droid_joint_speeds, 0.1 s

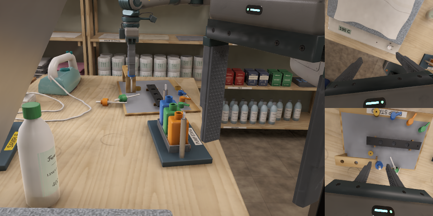R joints 95 46 -99 92 -87 85 -143, 654 -308 968, 0 0 -100, -15 99 0, 55. L joints 109 86 -88 103 96 -109 48, 444 598 1110, 0 0 -100, 50 -86 0, 128. Torso joints 721. Base. Camera 545 895 1278, -1 -93 -36, -100 0 3

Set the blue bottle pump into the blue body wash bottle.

[-0.01, 0.01, 0.00, 0.01, -0.01, -0.01, 0.00, 0.66, 0.00, 0.00, 0.00, 0.00, 0.00, 0.00, 0.00, 0.00, 0.000, 0.000, 0.000, 0.00]
